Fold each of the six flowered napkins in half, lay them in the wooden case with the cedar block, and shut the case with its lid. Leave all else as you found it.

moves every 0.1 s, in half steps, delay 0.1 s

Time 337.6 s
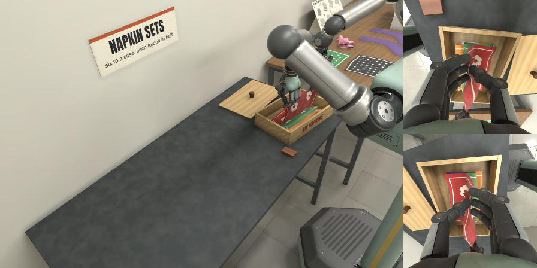C540 R623692554500600500562500421000t500493644i523507646m500509646r477507645e692591565 L584692523500600500439500579000t500507644i523493646m500490646r477494646e556591458

R520518475 L520518475
R519516477 L518516478
R515512481 L514512480
R513510485 L513510482
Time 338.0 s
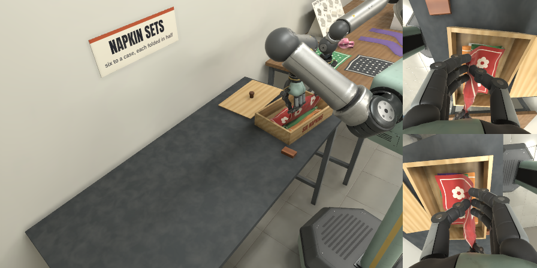C540 R627696548500600500562500421000t500493644i523507646m500509646r477507645e693592567 L588696518500600500439500579000t500507644i523493646m500490646r477494646e555592458

R511506488 L512506486
R510504490 L509504491
L505502493
R502500497 L502500497
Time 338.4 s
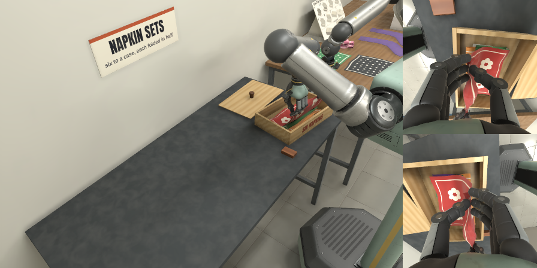C540 R629698546500600500562500421000t500493644i523507646m500509646r477507645e694593567 L590698515500600500439500579000t500507644i523493646m500490646r477494646e554593457

hold
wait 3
L503498500
hold
hold
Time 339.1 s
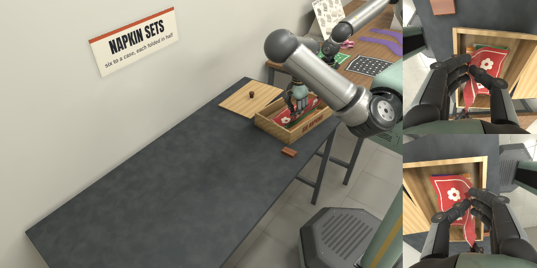C540 R629698546500600500562500421000t500493644i523507646m500509646r477507645e694593567 L590698515500600500439500579000t500507644i523493646m500490646r477494646e554593457

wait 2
R499502502 L499502502
R497506505502500501500 L498506506502498501500
R495512511 L495510511
R492516514503500502500 L491514513503500502500
